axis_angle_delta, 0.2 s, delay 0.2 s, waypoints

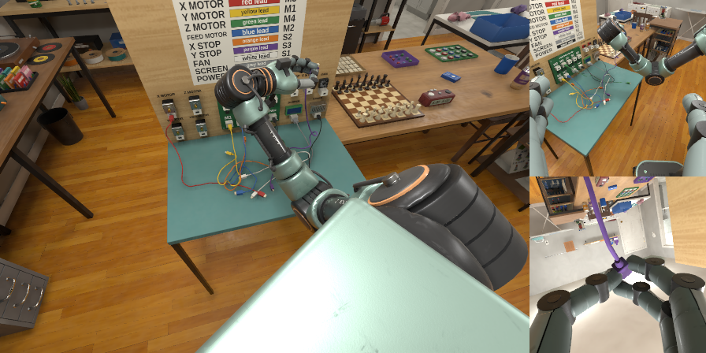R 448 -536 448, -8 -98 -16, 98 -11 18, 0, tips 0 -5 142, 12 16 148, -12 2 141. L 431 128 554, 0 -96 -29, -100 0 0, 126, tips 0 75 145, 12 -74 147, -12 -74 147. Base. Camera 109 -52 746, 45 -42 -78, -68 -73 0

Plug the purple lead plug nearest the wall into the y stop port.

right position: 1.5 -2.8 -7.0; rotation: 0.56 0.74 0.37 5.0; thumb: 0.0 2.1 -1.3; index: 0.0 -3.1 -1.6; middle: 0.0 -0.4 -0.2
left position: 0.0 0.0 0.0
base: 0.0 0.0 0.0
